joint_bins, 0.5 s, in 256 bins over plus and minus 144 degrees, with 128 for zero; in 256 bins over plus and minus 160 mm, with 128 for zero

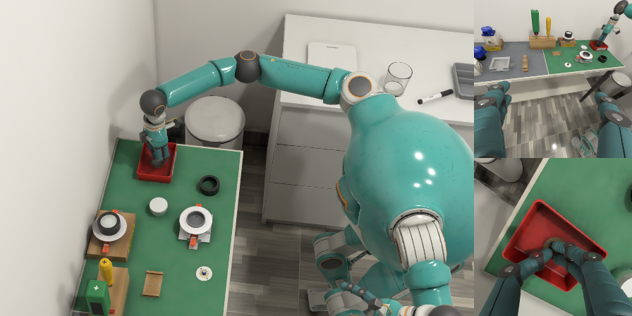R joints 104 55 -67 61 87 -91 -87, 654 -258 817, 0 1 -100, -45 89 1, 0, tips 0 -10 145, 12 7 147, -12 8 146. L joints 12 55 87 139 -66 103 -82, 295 384 1034, 71 -40 -58, -46 -89 5, 126, tips 0 75 145, 12 -74 147, -12 -74 147. Torso joints 365. Base. Camera 673 905 2305, -14 -60 -79, -99 14 6

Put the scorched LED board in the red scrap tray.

127 128 128 128 128 129 128 23 128 122 129 128 136 128 128 134 129 128 128 128 128 128 128 128 255 128 128 128 128 128 128 128 128 128 128 128 128 128
